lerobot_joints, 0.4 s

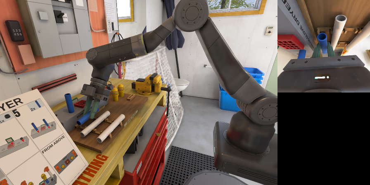R joints -17 51 55 36 66 93, 651 258 61, 5 57 -82, -100 -2 -7, 21. Torso joints 352. Base. Camera 244 637 376, 39 -83 -39, -91 -41 -3
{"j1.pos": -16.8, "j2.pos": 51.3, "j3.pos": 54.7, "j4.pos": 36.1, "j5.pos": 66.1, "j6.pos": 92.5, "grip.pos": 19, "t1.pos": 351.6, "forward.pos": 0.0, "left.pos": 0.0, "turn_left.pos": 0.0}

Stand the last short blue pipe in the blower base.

{"j1.pos": -19.9, "j2.pos": 48.5, "j3.pos": 52.7, "j4.pos": 21.7, "j5.pos": 67.0, "j6.pos": 91.9, "grip.pos": 0, "t1.pos": 351.6, "forward.pos": 0.0, "left.pos": -0.1, "turn_left.pos": 0.0}
